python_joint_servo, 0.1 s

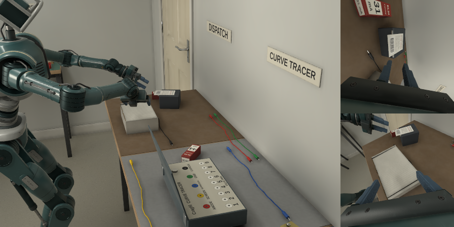R joints 77 50 -89 93 -67 39 -42, 544 -110 151, 27 72 -64, 93 -36 -1, 100. L joints 56 49 -66 92 -135 30 106, 643 202 135, 78 -37 -50, 36 -39 85, 30. Torso joints 399. Base. Camera 287 -1773 785, 22 90 -38, 97 -25 -3
right.servo_j([1.349, 0.866, -1.547, 1.627, -1.175, 0.681, -0.727])
right.gripper.move(0.100)
left.servo_j([0.971, 0.856, -1.150, 1.603, -2.357, 0.531, 1.845])
left.gripper.move(0.030)
torso.move(0.399)
base.move(0.000, 0.000, 0.000)

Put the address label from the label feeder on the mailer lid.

left.servo_j([0.912, 0.860, -1.064, 1.580, -2.389, 0.529, 1.979])
